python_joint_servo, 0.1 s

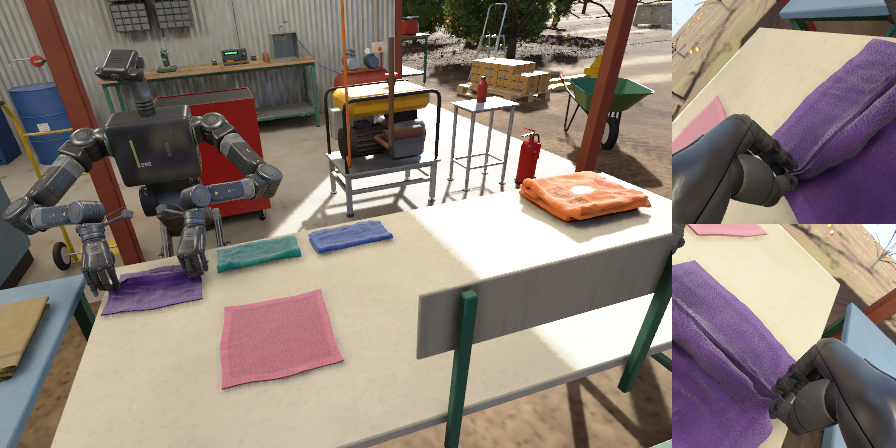R joints 64 34 -63 99 39 -75 49, 570 -117 840, 2 3 -100, 99 15 2, 0, tips 15 34 124, 21 49 125, 4 49 127, -12 47 121, -28 85 110. L joints 64 30 -60 94 41 -72 39, 583 101 840, 1 -3 -100, -96 26 -2, 1, tips 14 -35 125, 22 -52 126, 4 -52 126, -12 -47 122, -28 -49 110. Torso joints 240. Base. Camera 1656 297 1516, -85 20 -48, 26 96 -6
right.servo_j([1.125, 0.588, -1.096, 1.719, 0.673, -1.304, 0.851])
right.gripper.move(0.000)
right.move_thumb(0.015, 0.034, 0.124)
right.move_index(0.021, 0.049, 0.125)
right.move_middle(0.004, 0.049, 0.127)
right.move_ring(-0.012, 0.047, 0.121)
right.move_little(-0.028, 0.085, 0.110)
left.servo_j([1.109, 0.530, -1.041, 1.636, 0.713, -1.260, 0.679])
left.gripper.move(0.001)
left.move_thumb(0.014, -0.035, 0.125)
left.move_index(0.022, -0.052, 0.126)
left.move_middle(0.004, -0.052, 0.126)
left.move_ring(-0.012, -0.047, 0.122)
left.move_little(-0.028, -0.049, 0.110)
torso.move(0.240)
base.move(0.000, 0.000, 0.000)

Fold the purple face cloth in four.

right.servo_j([1.139, 0.594, -1.078, 1.730, 0.699, -1.320, 0.845])
right.move_thumb(0.022, 0.076, 0.100)
right.move_index(0.018, 0.023, 0.111)
right.move_middle(0.005, 0.034, 0.118)
right.move_little(-0.028, 0.088, 0.109)
left.servo_j([1.128, 0.530, -1.028, 1.645, 0.737, -1.287, 0.675])
left.gripper.move(0.000)
left.move_thumb(0.022, -0.081, 0.099)
left.move_index(0.018, -0.024, 0.112)
left.move_middle(0.004, -0.039, 0.119)
left.move_little(-0.028, -0.050, 0.110)
